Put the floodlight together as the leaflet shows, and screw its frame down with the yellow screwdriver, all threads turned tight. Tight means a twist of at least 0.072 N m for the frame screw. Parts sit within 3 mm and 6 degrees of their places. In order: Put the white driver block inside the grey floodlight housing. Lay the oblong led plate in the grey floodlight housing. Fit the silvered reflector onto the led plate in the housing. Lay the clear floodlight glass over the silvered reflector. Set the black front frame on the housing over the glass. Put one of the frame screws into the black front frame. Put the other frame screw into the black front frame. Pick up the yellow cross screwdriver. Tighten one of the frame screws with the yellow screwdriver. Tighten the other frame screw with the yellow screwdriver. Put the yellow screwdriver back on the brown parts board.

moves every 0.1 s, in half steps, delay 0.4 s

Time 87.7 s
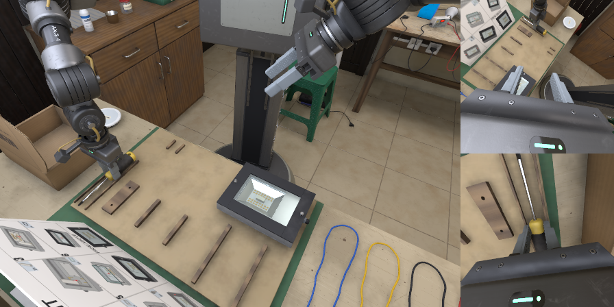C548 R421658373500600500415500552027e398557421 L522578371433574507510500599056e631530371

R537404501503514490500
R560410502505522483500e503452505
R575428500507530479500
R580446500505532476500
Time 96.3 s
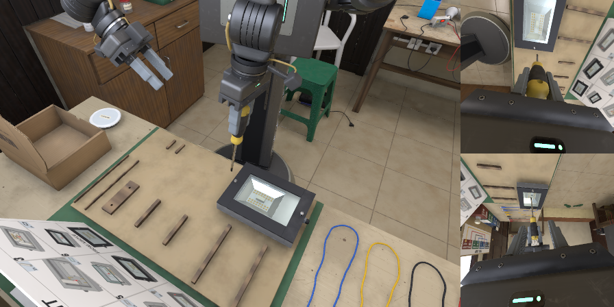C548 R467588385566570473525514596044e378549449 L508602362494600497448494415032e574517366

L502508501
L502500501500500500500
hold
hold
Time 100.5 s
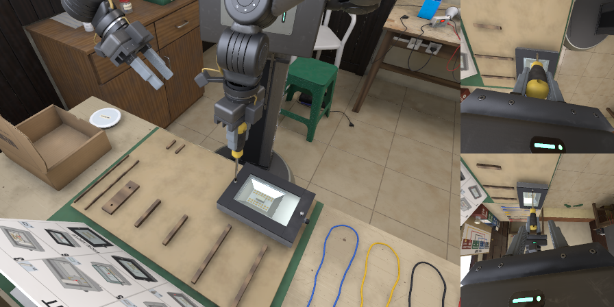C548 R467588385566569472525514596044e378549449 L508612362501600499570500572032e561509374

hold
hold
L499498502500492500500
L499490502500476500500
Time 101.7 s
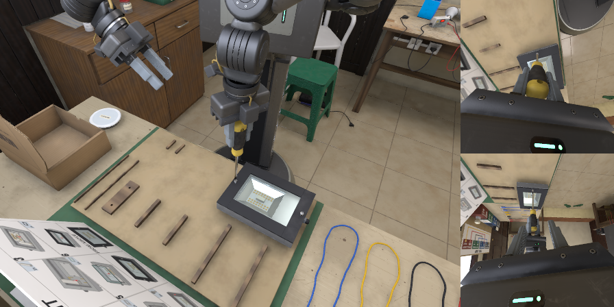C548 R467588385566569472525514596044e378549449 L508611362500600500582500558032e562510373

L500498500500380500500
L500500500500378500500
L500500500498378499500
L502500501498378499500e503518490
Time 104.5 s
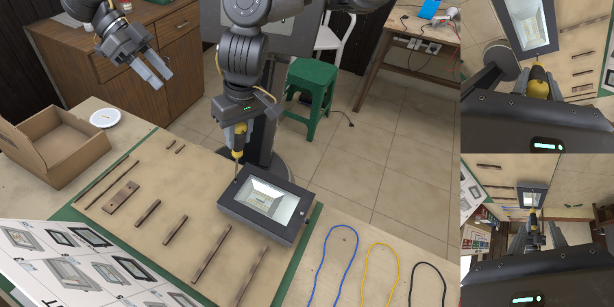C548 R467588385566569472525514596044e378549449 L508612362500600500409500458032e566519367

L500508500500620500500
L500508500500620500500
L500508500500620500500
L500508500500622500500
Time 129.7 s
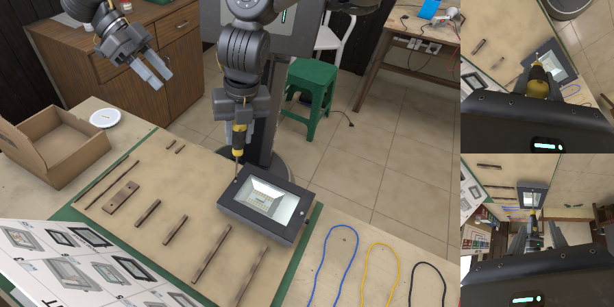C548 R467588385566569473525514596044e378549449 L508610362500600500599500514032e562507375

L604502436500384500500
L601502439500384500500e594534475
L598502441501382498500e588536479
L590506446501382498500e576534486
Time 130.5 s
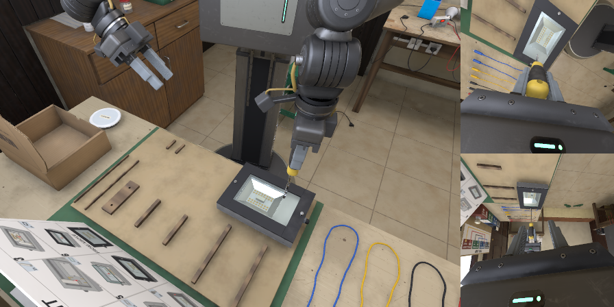C548 R467588385566569472525514596044e378549449 L540606343499600501515500599032e593513367

hold
L500500500
hold
hold
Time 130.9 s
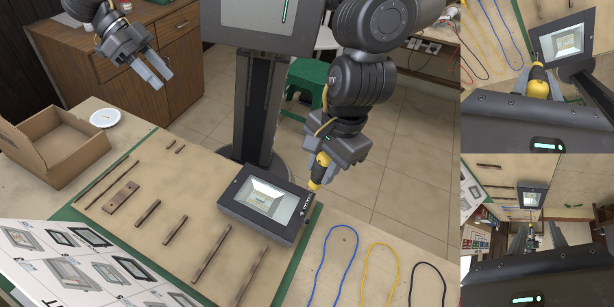C548 R467588385566570473525514596044e378549449 L549610338500600500447500585032e601519365

hold
hold
hold
L499502502
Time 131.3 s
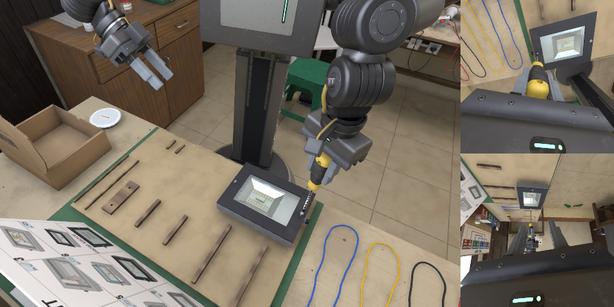C548 R467588385566570473525514596044e378549449 L549610337500600500445500584032e600519365

L499506502500492500500
L499506502500460500500
L502502501500422500500
L502500501500398500500
L500500500500394500500
L499498502500394500500e501506498
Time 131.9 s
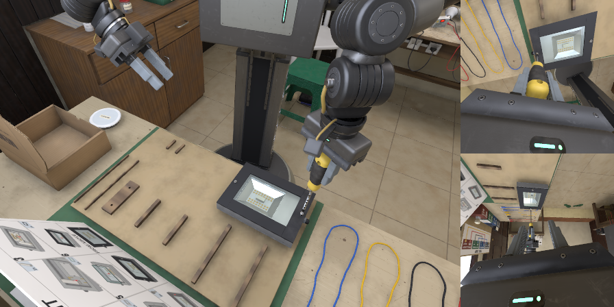C548 R467588385566570473525514596044e378549449 L548611338500600500444500583032e600520365

L499498502500394500500e497492503
L499498502500394500500
L500500500500394500500
L500500500500392500500e498498499
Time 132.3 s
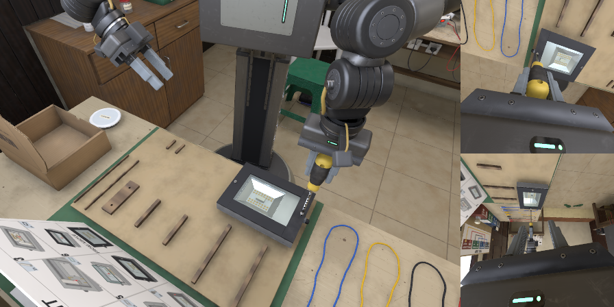C548 R467588385566570473525514596044e378549449 L549611338500600500407500536032e602523363

L500500500500394500500e495492503
L500498500500394500500
L499500502500392500500e500500500
L500498500500394500500e497494501
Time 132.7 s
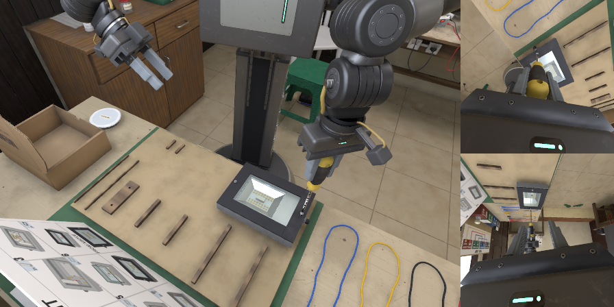C548 R467588385566569472525514596044e378549449 L548611338500600500406500465032e602524363

L500500500500400500500
L500508500500432500500
L500516500500478500500
L500514500500538500500
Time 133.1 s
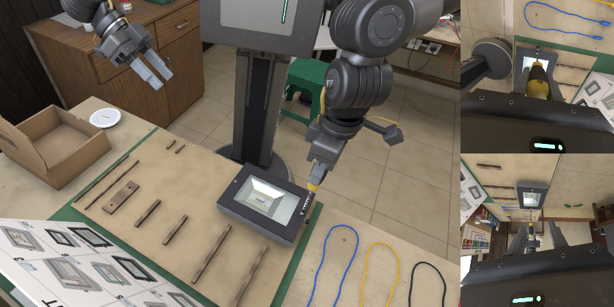C548 R467588385566569473525514596044e378549449 L548611338500600500453500412032e602523363

L502508501500584500500e496486505
L502508501500608500500e496486505
L500508500500616500500e497492503
L500508500500616500500e497496501
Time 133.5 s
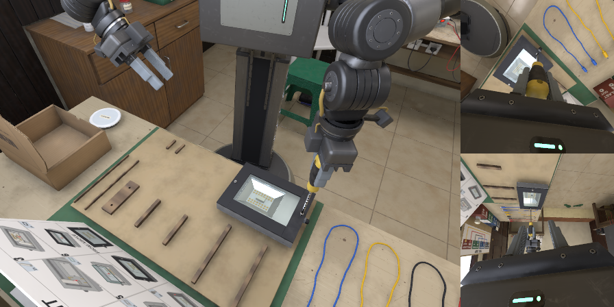C548 R467588385566570473525514596044e378549449 L548612338500600500498500400032e601525363

L501508498502616501500e495492503
L501510498502616501500e494486505
L502510501500616500500
L500508500500616500500e500500500
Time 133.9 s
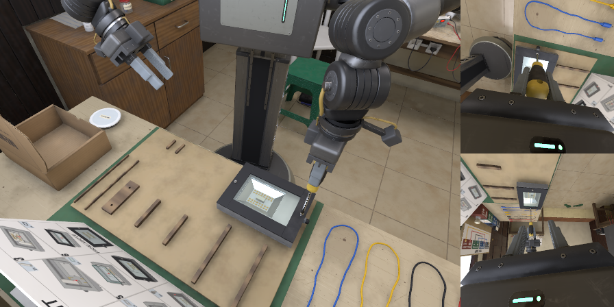C548 R467588385566569472525514596044e378549449 L548612338500600500439500421032e601522364

L500508500500616500500e501506498
L501508498502616501500e501506498
L502508501500616500500e503506499
L502508501500616500500
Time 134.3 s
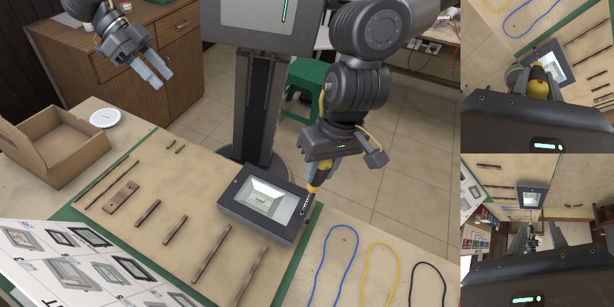C548 R467588385566569472525514596044e378549449 L548612338500600500401500486032e599519365

L501508498500616500500
L501508498502618501500e498498499
L501508498500616500500e504510495
L500508500500616500500e501508496
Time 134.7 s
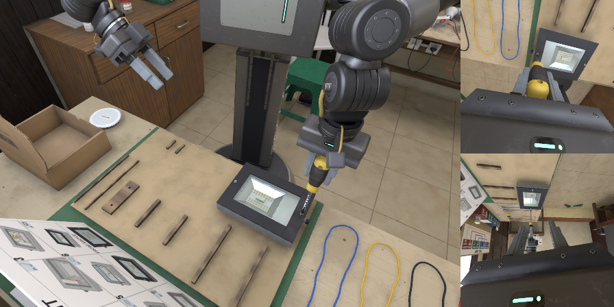C548 R467588385566569472525514596044e378549449 L548612338500600500420500560032e599519365

L500508500500616500500e501504498
L501508498500616500500e503508497
L501508498502616501500
L501508498502616501500
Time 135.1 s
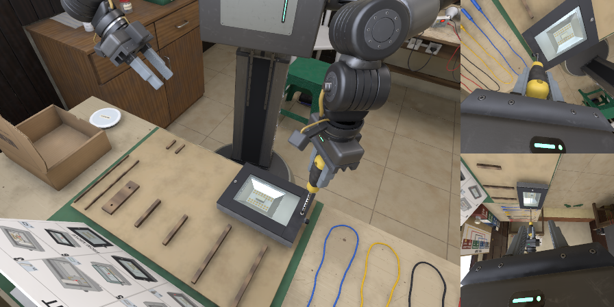C548 R467588385566569472525514596044e378549449 L548612338500600500485500599032e599519365

L500508500500608500500
L500508500500572500500
L500508500500534500500
hold
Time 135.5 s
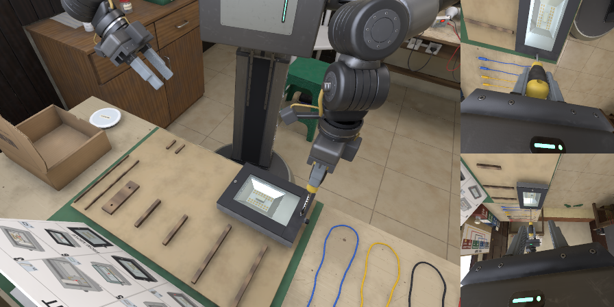C548 R467588385566569472525514596044e378549449 L548612338500600500559500581032e599519365

hold
hold
L500498500502492501500
L500490500502476501500
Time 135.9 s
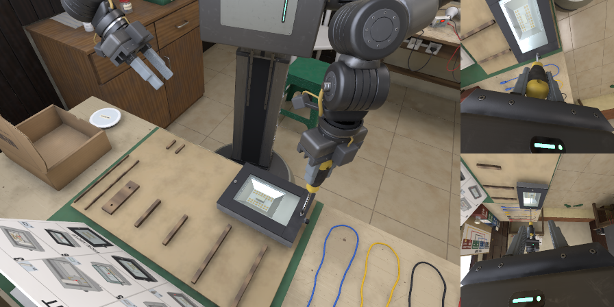C548 R467588385566569472525514596044e378549449 L548612338500600500591500542032e598517365

L500488500500438500500
L502492501500404500500
L502498501500384500500
L500500500499380502500
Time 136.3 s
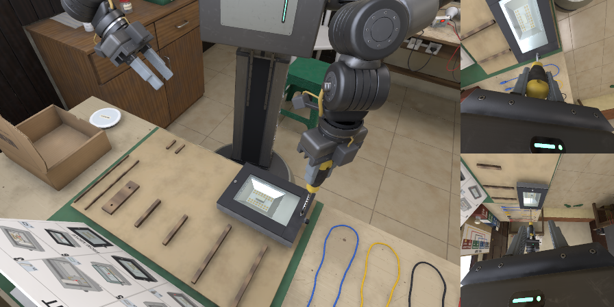C548 R467588385566569472525514596044e378549449 L548612338500600500589500545032e598517365

L500500500500378500500e508516494
L500500500500378500500
L499498502500378500500
L499498502500378500500e505510497
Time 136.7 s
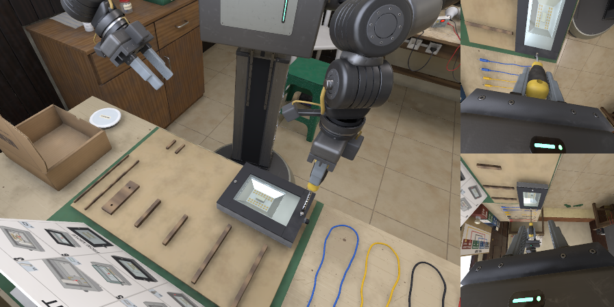C548 R467588385566569472525514596044e378549449 L549611338500600500544500590032e600519365

L502500501500378500500e499496502
L500500500500378500500
L500500500500378500500e501504498
L500500500500378500500e496496501
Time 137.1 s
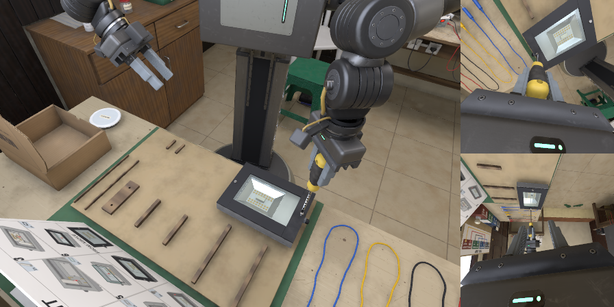C548 R467588385566569473525514596044e378549449 L548611338500600500464500593032e602523363

R500500500 L500500500500378500500
L499498502500378500500e497496501
L501500503500378500500e497496501
L500498500500378500500
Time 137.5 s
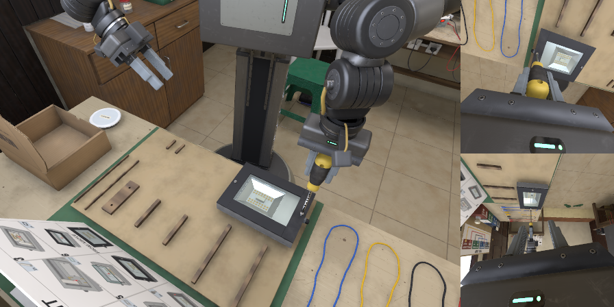C548 R467588385566569473525514596044e378549449 L548611338500600500407500536032e602524363

L500498500500378500500e500500500
L500500500500378500500e498500499
L500500500500378500500
L500500500500378500500e497498501
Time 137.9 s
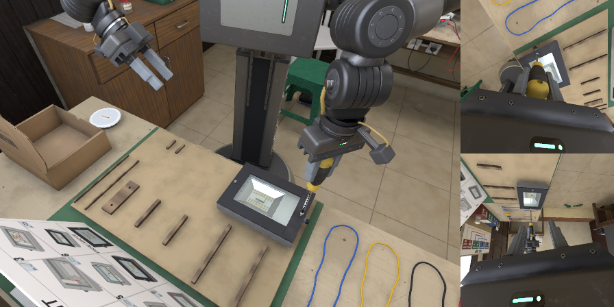C548 R467588385566570473525514596044e378549449 L549611338500600500410500455032e602523363

L500500500502378501500
L500500500500384500500e500500500
L500508500500408500500
L500514500500446500500
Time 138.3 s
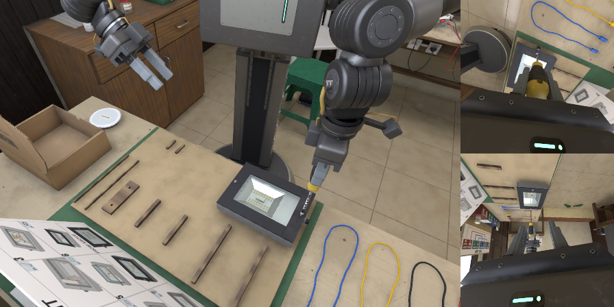C548 R467588385566569473525514596044e378549449 L548611338500600500473500404032e602523363

L499514502500514500500
L502506501500576500500
L502508501500610500500
L502508501502618501500
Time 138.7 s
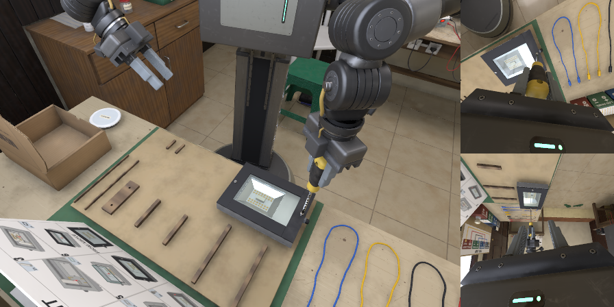C548 R467588385566569472525514596044e378549449 L548612338500600500542500409032e601524363

L500508500500620500500
L500508500500622500500
L500508500500622500500
L500508500500618500500e492482506
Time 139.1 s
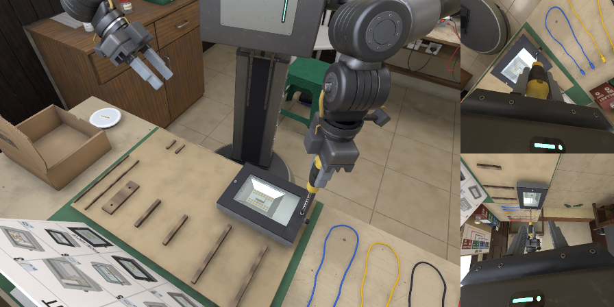C548 R467588385566569472525514596044e378549449 L548612338500600500495500400032e601524363

L500508500500620500500
L502508501500620500500e497496501
L503508499500620500500e500504500
L503508499502620501500e500502500
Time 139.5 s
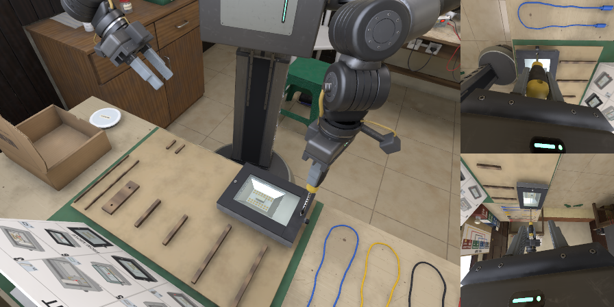C548 R467588385566569472525514596044e378549449 L548612338500600500425500434032e601522364

L501508498500620500500e501506498
L500508500500620500500e501502498
L500508500500620500500e503506497
L501508498500620500500e503506497
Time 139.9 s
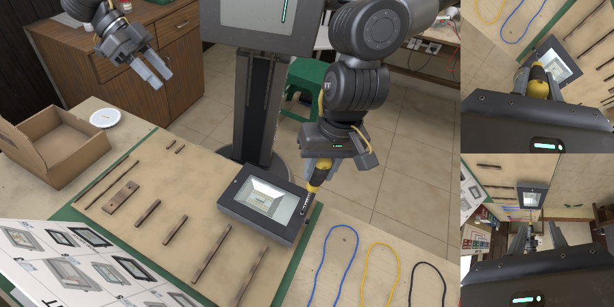C548 R467588385566569472525514596044e378549449 L548612338500600500400500508032e600519365

L501508498500620500500
L501508498502620501500e503506499
L501508498500620500500e503504499
L501508498500620500500e503504499
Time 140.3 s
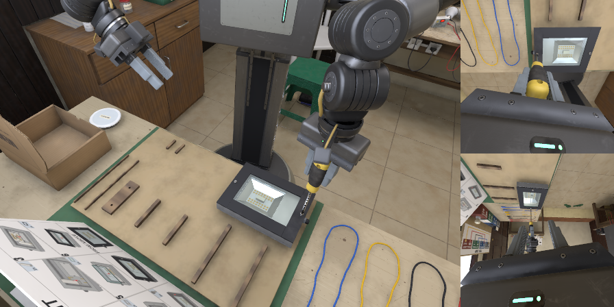C548 R467588385566569472525514596044e378549449 L548612338500600500436501577032e599519365

L501508498500620500500e500498500
L501508498500620500500e503508497
L500508500500620500500e503504499
L501508498502612501500
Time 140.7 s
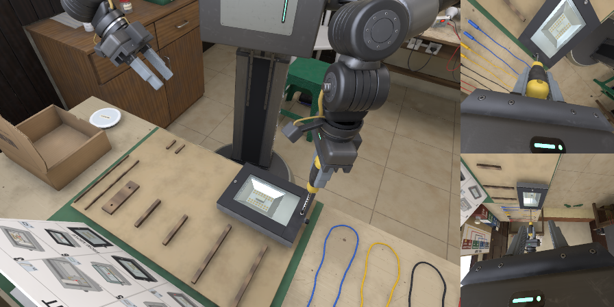C548 R467588385566569472525514596044e378549449 L548612338500600500511500599032e599519365

L501508498502576501500
hold
hold
hold
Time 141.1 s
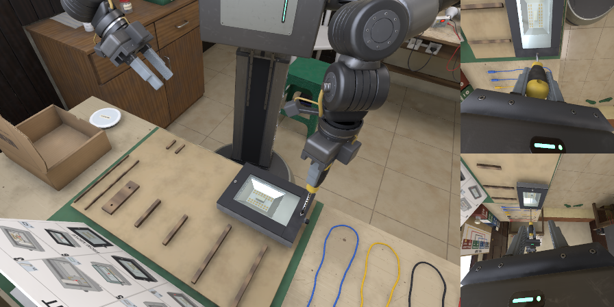C548 R467588385566569472525514596044e378549449 L548612338500600500579500562032e599519365

L500498500500492500500
L502490501499476502500
L502488501499440502500
L500492500500406500500
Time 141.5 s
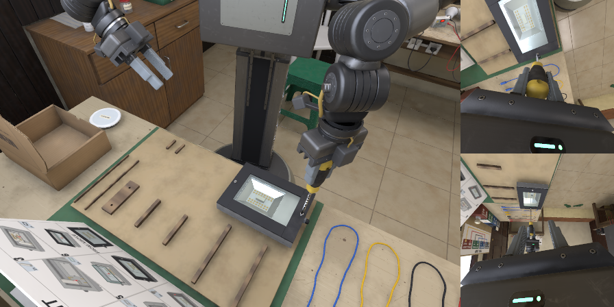C548 R467588385566569472525514596044e378549449 L548612338500600500591500542032e598518365

L499498502500384500500
L500500500500378500500
L500500500500378500500
L500500500500378500500
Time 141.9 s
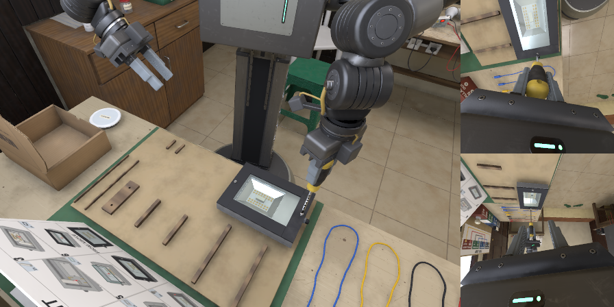C548 R467588385566570473525514596044e378549449 L549611338500600500576500565032e600518365

L500500500500378500500e500500500
L501500503500378500500
L499498502500378500500e502500501
L499500502500378500500e502500501
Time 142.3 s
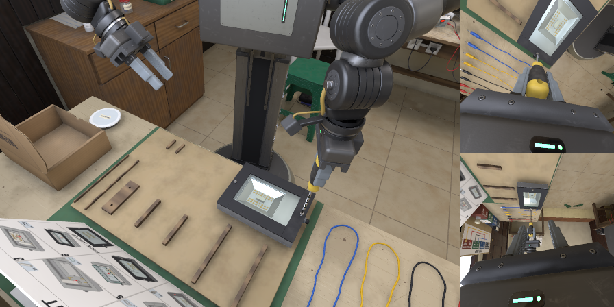C548 R467588385566570473525514596044e378549449 L548611338500600500505500600032e601522363

L500500500500378500500e499494502
L500500500500380500500
L500498500500378500500e499496502
L500500500500378500500
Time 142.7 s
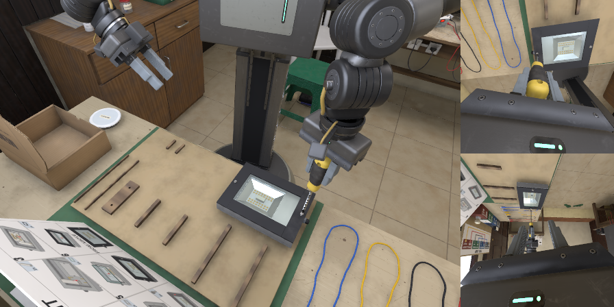C548 R467588385566569473525514596044e378549449 L549611338500600500429500570032e602524363

L500498500500378500500e500502500
L499500502500376500500e502498501
L500498500500378500500e499494502
L499498502500378500500e500498500
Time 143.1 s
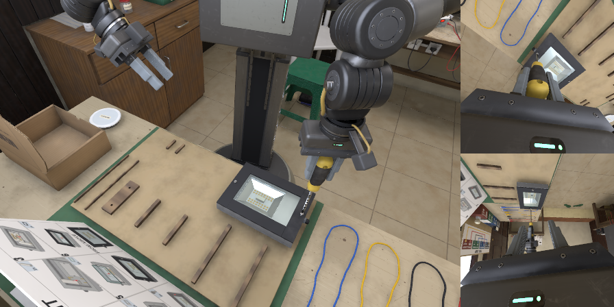C548 R467588385566570473525514596044e378549449 L549611338500600500400500496032e602523363

L500500500500378500500e497496501
L500500500500376500500
L500500500500378500500e501504498
L500500500500384500500e500498500
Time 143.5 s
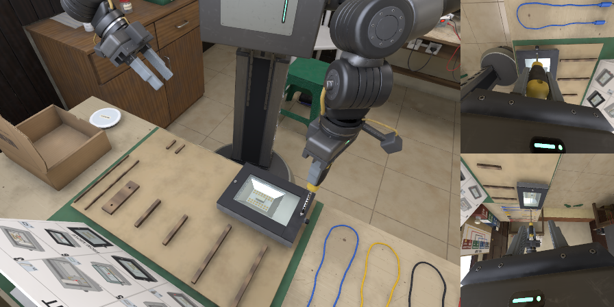C548 R467588385566570473525514596044e378549449 L548611338500600500436500423032e602523363

L500508500500410500500
L499514502500448500500
L499514502500514500500e498502499
L500508500500574500500e496488505
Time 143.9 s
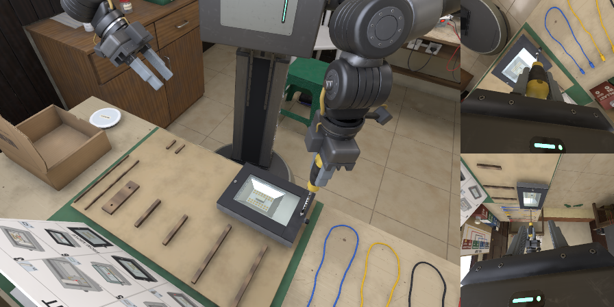C548 R467588385566569473525514596044e378549449 L548611338500600500514500401032e602524363

L500508500502610501500e499492504
L500508500502618501500
L502508501502620501500
L502508501500620500500
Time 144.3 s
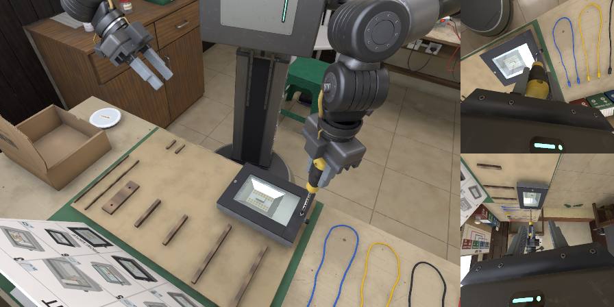C548 R467588385566569472525514596044e378549449 L548613338500600500532499405032e601524363

L502508501500620500500
L500508500500620500500
L501508498502620501500e497498501
L501508498502620501500e497498501
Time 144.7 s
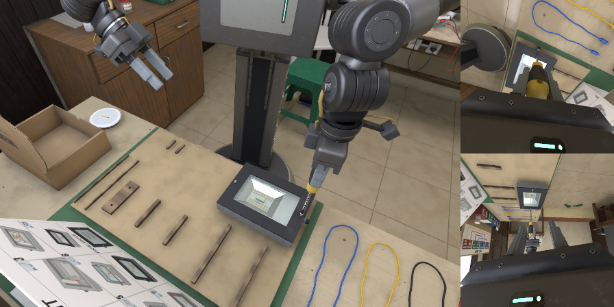C548 R467588385566569472525514596044e378549449 L548613338500600500456500410032e600521364

L500508500500620500500e501508496
L502508501500620500500e501506496
L502508501500620500500e503502499
L503508499502620501500e503506499
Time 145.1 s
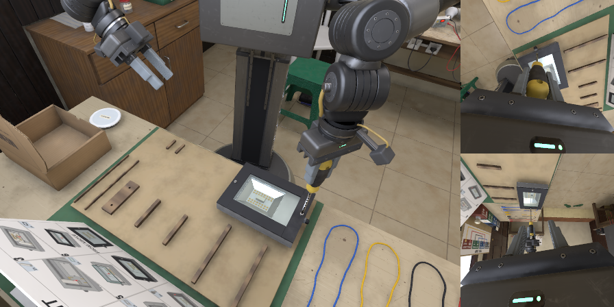C548 R467588385566569472525514596044e378549449 L548613338500600500405500468032e600519365

L501508498500620500500e500502500
L501508498500620500500e501506498
L500508500500620500500e501506496
L501508498500620500500
